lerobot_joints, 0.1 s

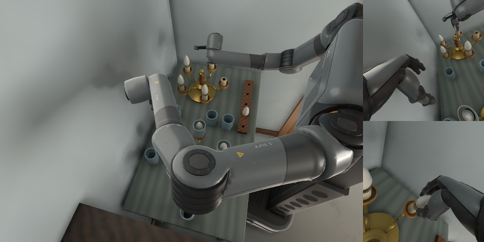R joints 18 19 -15 81 -15 -92 87, 582 -364 176, 0 -1 -100, 30 -96 1, 33, tips 16 22 123, 26 72 125, 6 70 125, -13 42 57. L joints 88 68 -94 102 102 -34 -4, 631 137 363, 0 -1 -100, -62 78 0, 76, tips 16 0 124, 28 -93 125, 6 -93 125, -13 -40 67. Torso joints 850. Base. Camera 252 499 1018, 30 -42 -86, -89 -46 -8
{"right_j1.pos": 17.6, "right_j2.pos": 19.1, "right_j3.pos": -14.7, "right_j4.pos": 81.4, "right_j5.pos": -14.5, "right_j6.pos": -92.2, "right_j7.pos": 86.8, "right_grip.pos": 34, "right_thumb_x.pos": 16.2, "right_thumb_y.pos": 22.3, "right_thumb_z.pos": 123.4, "right_index_x.pos": 25.8, "right_index_y.pos": 72.4, "right_index_z.pos": 124.6, "right_middle_x.pos": 5.6, "right_middle_y.pos": 70.2, "right_middle_z.pos": 124.5, "right_ring_x.pos": -13.5, "right_ring_y.pos": 41.9, "right_ring_z.pos": 56.8, "left_j1.pos": 88.2, "left_j2.pos": 67.6, "left_j3.pos": -94.1, "left_j4.pos": 101.6, "left_j5.pos": 102.0, "left_j6.pos": -34.5, "left_j7.pos": -4.4, "left_grip.pos": 79, "left_thumb_x.pos": 16.3, "left_thumb_y.pos": -0.2, "left_thumb_z.pos": 123.5, "left_index_x.pos": 27.8, "left_index_y.pos": -92.7, "left_index_z.pos": 124.9, "left_middle_x.pos": 5.6, "left_middle_y.pos": -93.0, "left_middle_z.pos": 124.9, "left_ring_x.pos": -13.1, "left_ring_y.pos": -40.2, "left_ring_z.pos": 66.6, "t1.pos": 850.0, "forward.pos": 0.0, "left.pos": 0.0, "turn_left.pos": 0.0}

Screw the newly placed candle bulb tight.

{"right_j1.pos": 11.3, "right_j2.pos": 26.0, "right_j3.pos": -16.4, "right_j4.pos": 90.2, "right_j5.pos": -6.9, "right_j6.pos": -80.0, "right_j7.pos": 70.4, "right_grip.pos": 45, "right_thumb_x.pos": 16.3, "right_thumb_y.pos": 17.0, "right_thumb_z.pos": 123.4, "right_index_x.pos": 25.8, "right_index_y.pos": 76.5, "right_index_z.pos": 124.6, "right_middle_x.pos": 5.6, "right_middle_y.pos": 76.6, "right_middle_z.pos": 124.6, "right_ring_x.pos": -13.5, "right_ring_y.pos": 40.9, "right_ring_z.pos": 61.8, "left_j1.pos": 88.2, "left_j2.pos": 67.5, "left_j3.pos": -94.1, "left_j4.pos": 101.7, "left_j5.pos": 101.9, "left_j6.pos": -34.5, "left_j7.pos": -4.3, "left_grip.pos": 79, "left_thumb_x.pos": 16.5, "left_thumb_y.pos": -0.3, "left_thumb_z.pos": 123.5, "left_index_x.pos": 27.8, "left_index_y.pos": -92.4, "left_index_z.pos": 124.8, "left_middle_x.pos": 5.6, "left_middle_y.pos": -92.5, "left_middle_z.pos": 124.9, "left_ring_x.pos": -13.3, "left_ring_y.pos": -39.9, "left_ring_z.pos": 66.2, "t1.pos": 850.0, "forward.pos": 0.0, "left.pos": 0.0, "turn_left.pos": 0.0}
